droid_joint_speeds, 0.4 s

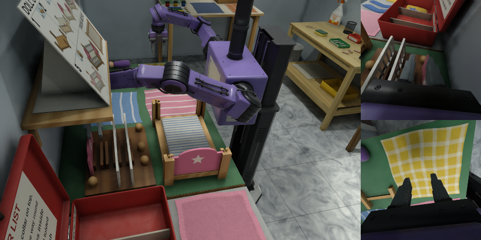R joints 115 92 90 127 -19 -143 -1, 350 -370 122, 0 0 -100, -100 -9 0, 43. L joints 120 2 30 57 45 138 71, 610 306 146, -10 91 -41, 99 11 0, 26. Torso joints 543. Base. Camera 441 1027 793, -13 -76 -63, -99 13 5

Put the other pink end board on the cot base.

[0.00, 0.00, 0.00, 0.00, 0.00, 0.00, 0.00, 0.54, -0.17, -0.10, -0.05, -0.38, 0.00, -0.04, -0.17, 0.72, 0.000, 0.000, 0.000, 0.000]
